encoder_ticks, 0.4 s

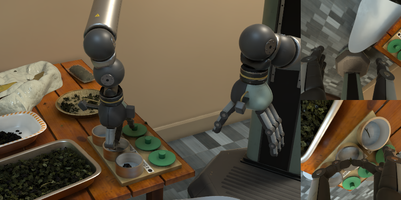R joints 64 33 -91 65 -77 -11 -79, 523 -288 51, -16 -6 -99, -93 -33 17, 1, tips 0 -10 128, 23 83 143, 0 9 131, -23 83 143. L joints 11 -4 -24 104 2 -115 113, 474 58 163, 0 0 -100, 0 -100 0, 126, tips 0 76 145, 23 -74 147, 0 -74 147, -23 -74 147. Torso joints 640. Base. Camera 1357 343 724, -75 -47 -46, -53 85 0
2780,2428,1016,2783,1176,1920,1148,1,0,-10,128,23,83,143,0,9,131,-23,83,143,2172,2001,1774,3229,2067,735,3333,126,0,76,145,23,-74,147,0,-74,147,-23,-74,147,640,0,0,2048

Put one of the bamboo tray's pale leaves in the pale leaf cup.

2779,2431,1017,2786,1177,1920,1148,5,0,-13,129,23,86,142,0,11,131,-23,85,142,2173,2001,1774,3229,2067,735,3333,126,0,76,145,23,-74,147,0,-74,147,-23,-74,147,640,0,0,2048
